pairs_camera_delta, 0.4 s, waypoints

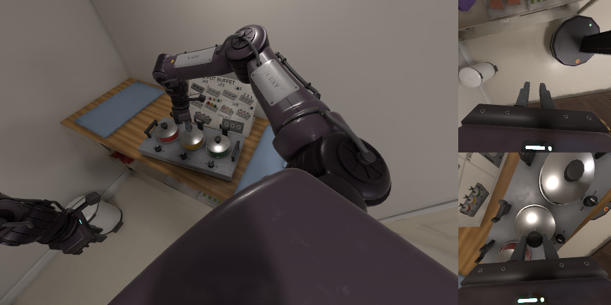R -196 -126 733, -1 57 82, 30 79 -54, 32. L -408 259 480, 0 57 82, 75 54 -37, 20. Base. Head -45 55. Camera 723, 0 -57 -82

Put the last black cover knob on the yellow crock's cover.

R: position x=+1 y=+8 z=+11 grip=-10 | L: position x=+0 y=+0 z=+0 | base forward=+0 left=+0 turn_left=+0.0
